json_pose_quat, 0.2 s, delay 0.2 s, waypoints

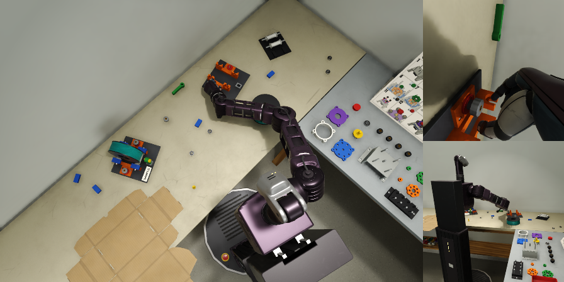R 669 -159 52, 45 -65 -61, 83 56 0, 22, tips 12 17 104, 12 66 106, 5 37 62, -8 34 55, -18 33 50. Base. Camera 93 168 1305, 26 -13 -96, -48 -87 -1
{"arm": {"position": [0.669, -0.159, 0.052], "rotation": [0.389, 0.420, 0.794, -0.204], "gripper": 0.022, "thumb": [0.012, 0.017, 0.104], "index": [0.012, 0.066, 0.106], "middle": [0.005, 0.037, 0.062], "ring": [-0.008, 0.034, 0.055], "little": [-0.018, 0.033, 0.050]}, "base": [0.000, 0.000, 0.000]}

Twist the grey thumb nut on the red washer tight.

{"arm": {"position": [0.668, -0.158, 0.051], "rotation": [0.413, 0.306, 0.845, -0.148], "gripper": 0.020, "thumb": [0.011, 0.017, 0.104], "index": [0.013, 0.061, 0.105], "little": [-0.018, 0.033, 0.049]}}
